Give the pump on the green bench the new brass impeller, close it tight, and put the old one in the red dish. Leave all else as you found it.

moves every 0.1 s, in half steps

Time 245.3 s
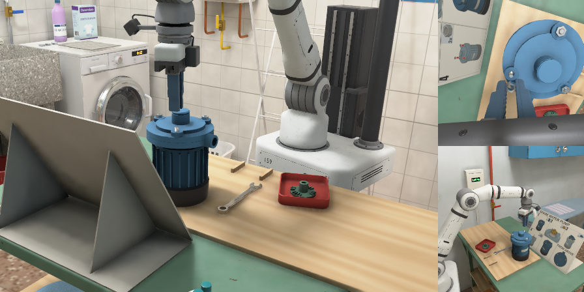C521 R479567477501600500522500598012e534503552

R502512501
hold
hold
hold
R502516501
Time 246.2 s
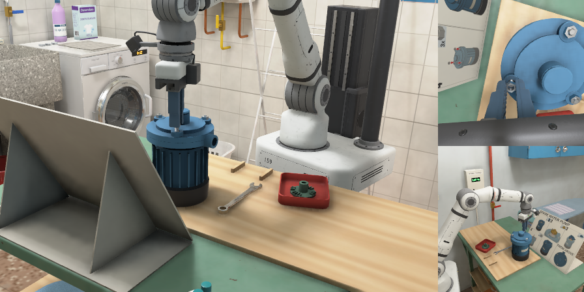C521 R479575477500600500522500598012e534503551

R500504500
hold
hold
R500500500500546500500
R500500500500592500500
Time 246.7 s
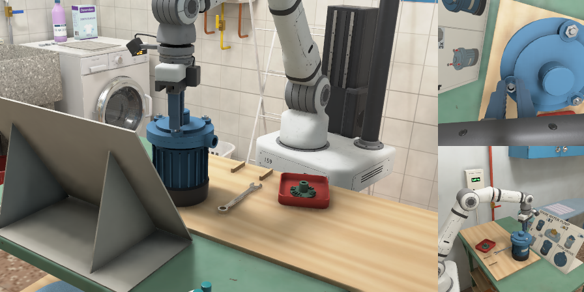C521 R479575477500600500531500595012e534503551

R500500500500616500500
R500500500500618500500
R500500500500618500500
R500500500500618500500
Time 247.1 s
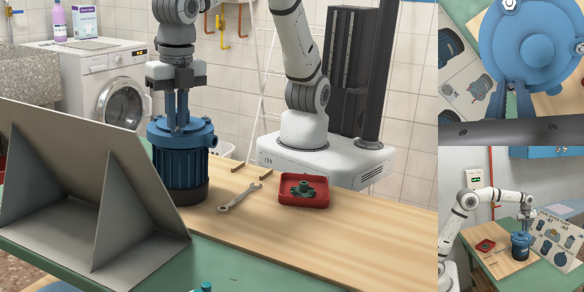C521 R480575477500600500591500542012e534503551

R500500500500616500500
R500500500500618500500
R500500500500618500500
R498500499500618500500
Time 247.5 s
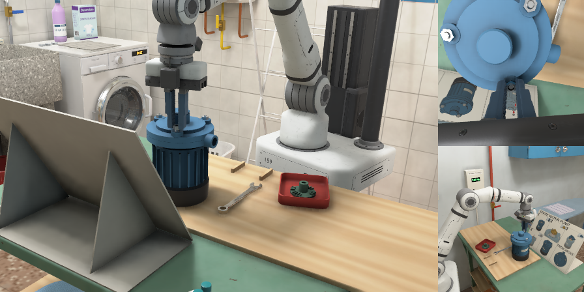C521 R480575477500600500593500462012e534503552

R498500499500618500500
R498500499500618500500
R498500499500618500500
R498500499500616500500
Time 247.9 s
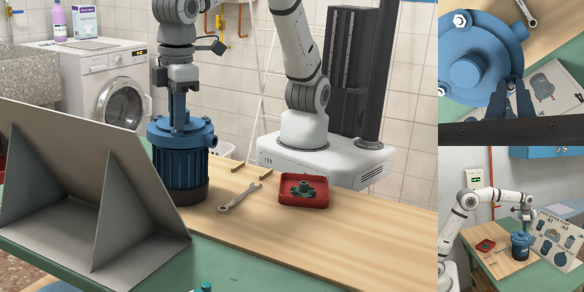C521 R480575477500600500545500411012e534503551

R498500499500616500500
R497500501502618501500
R499500502502618501500
R499500502502618501500
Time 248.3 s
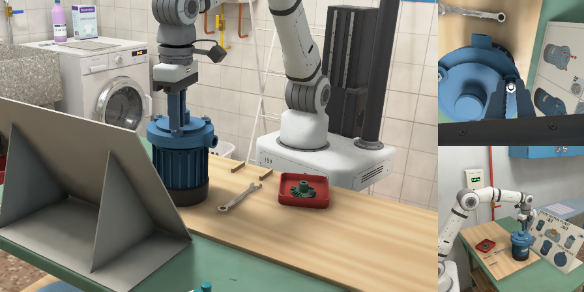C521 R480575477500600500456500410012e534503551

R499500502500618500500
R499500502500618500500
R499500502500618500500
R499500502502618501500
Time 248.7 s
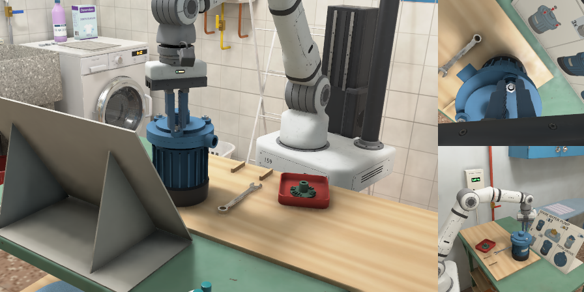C521 R480576477500600500404500471012e534503551

R499500502502618501500
R499500502502610501500
R499500502500572500500
hold
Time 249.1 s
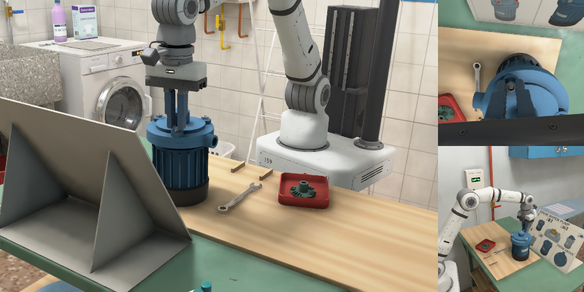C521 R480576477500600500409500540012e534503551

hold
hold
R501500503500500500510
R501500503500500500509
hold
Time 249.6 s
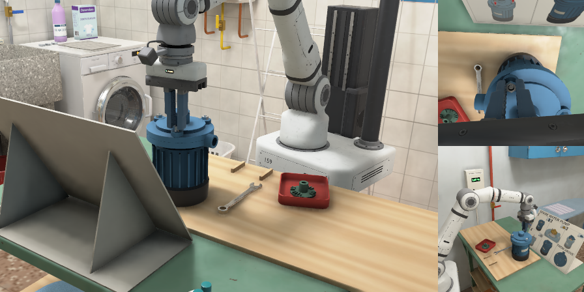C521 R480576477500600500410500543016e534503552

R500498500
R501498498500474500500
R501500498500428500500
R502500501500390500500
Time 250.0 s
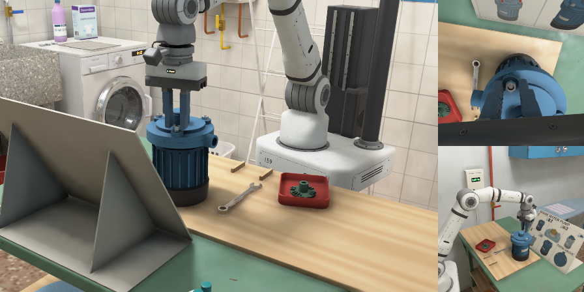C521 R480575477500600500403500523021e534503551

R500500500500376500500
R500500500500374500500
R500500500500374500500
R500500500500374500500
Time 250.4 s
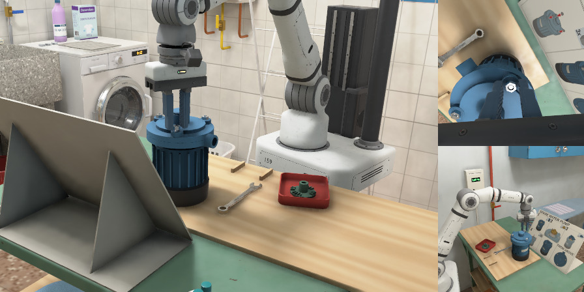C521 R480576477500600500420500440021e534503551

R500498500500376500500
R500500500500376500500
R500500500500376500500
R502500501498374499500
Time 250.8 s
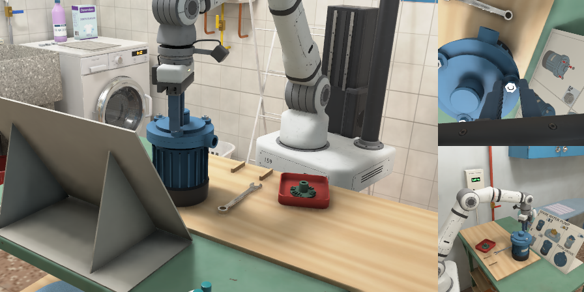C521 R480576477500600500494500400021e534503551

R502498501498374499500
R499498502500374500500
R500500500500376500500
R500500500500376500500
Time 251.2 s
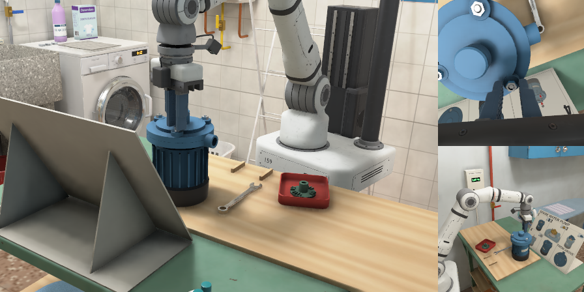C521 R480576477500600500573500431021e534503552

R500500500500374500500
R500500500500374500500
R500500500500374500500
R500500500500376500500
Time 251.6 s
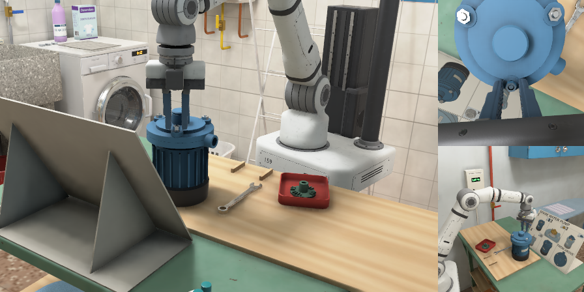C521 R480576477500600500599500512021e534503551

R500498500500376500500
R500500500500376500500
R500500500500374500500
R502500501498374499500
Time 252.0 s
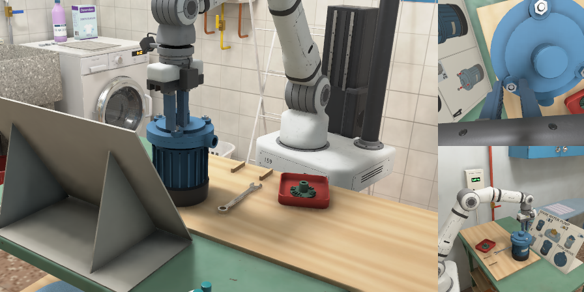C521 R479576477500600500555500583021e534503551

R502498501498374499500
R500500500497402501500
R500500500499448502500
hold
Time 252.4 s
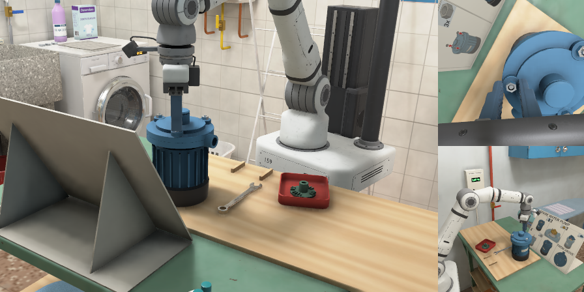C521 R480576477500600500492500600021e534503551

hold
hold
R500498500500500500479
hold
hold
